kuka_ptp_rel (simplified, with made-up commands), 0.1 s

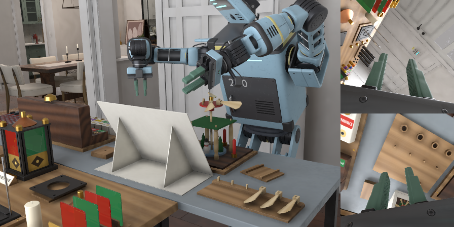R joints 114 80 -78 120 96 -101 3, 390 -400 233, 0 0 -100, -61 79 0, 26. L joints 152 16 -147 80 34 -12 51, 759 133 366, 88 -30 -37, 46 37 81, 32. Torso joints 437. Base. Camera 1658 788 551, -76 -61 -24, -62 78 -4

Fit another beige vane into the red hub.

R: PTP_REL {A1 0.06, A2 -0.06, A3 0.04, A4 -0.01, A5 0.03, A6 -0.07, A7 0.06}
L: PTP_REL {A1 0.01, A2 0.52, A3 -0.40, A4 -0.06, A5 11.13, A6 1.10, A7 -8.80}
